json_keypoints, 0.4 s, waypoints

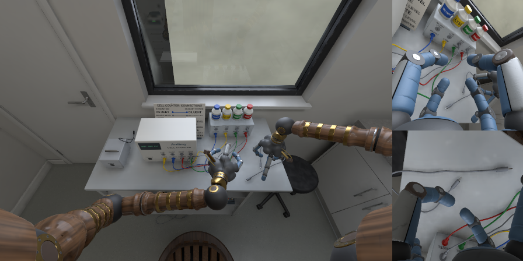R 588 -408 933, 0 0 -100, 34 94 0, 21, tips 0 -20 163, 146 0 157, 0 20 163, -146 0 157. L 531 -152 1078, 88 -29 -39, 38 -10 92, 57, tips 0 38 178, 38 0 179, 0 -38 179, -38 0 179. Base. Head 0 50. Camera 114 -3 1755, 64 0 -77, 0 -100 0
{"right": {"points": [587.9, -408.2, 1052.6, 580.6, -427.2, 932.6, 594.6, -388.6, 932.7], "thumb": [0.0, -20.3, 162.8], "index": [146.1, -0.2, 157.5], "middle": [-0.4, 20.4, 163.0], "ring": [-146.0, 0.0, 157.3]}, "left": {"points": [425.7, -117.5, 1125.1, 545.3, -155.5, 1113.6, 516.2, -148.1, 1042.9], "thumb": [0.0, 38.1, 178.4], "index": [38.2, -0.1, 178.6], "middle": [0.0, -38.2, 178.6], "ring": [-37.9, -0.5, 178.9]}, "base": [0.0, 0.0, 0.000], "head": [0.001, 0.874]}

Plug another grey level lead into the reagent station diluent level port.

{"right": {"points": [566.3, -408.6, 961.5, 559.2, -427.6, 841.4, 572.5, -388.6, 841.5], "thumb": [0.0, -20.3, 162.9], "index": [145.5, -0.2, 157.4], "middle": [-0.4, 20.2, 163.1], "ring": [-145.5, 0.0, 157.7]}, "left": {"points": [424.8, -117.7, 1125.2, 544.5, -155.7, 1114.2, 515.3, -148.2, 1042.9], "index": [38.0, 0.1, 178.5], "middle": [0.0, -38.2, 178.7], "ring": [-38.2, -0.4, 179.0]}, "base": [-0.2, -0.1, 0.000]}
